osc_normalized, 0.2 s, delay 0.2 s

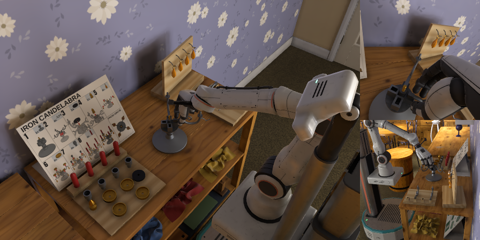R 526 -31 141, 19 13 -97, 69 -72 3, 18, tips 21 47 176, 33 86 178, 8 86 178, -14 58 83, -32 59 75. Base. Camera -103 727 1154, 44 -53 -72, -76 -65 1

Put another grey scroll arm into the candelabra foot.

[0.002, 0.003, 0.085, 0.000, 0.000, 0.000, 0.71, 0.000, 0.000, 0.000, 0.000, 0.000, 0.000, 0.000, 0.000, 0.000, 0.000, -0.002, 0.016, 0.000, 0.000, 0.000, 0.000, 0.000, 0.000]
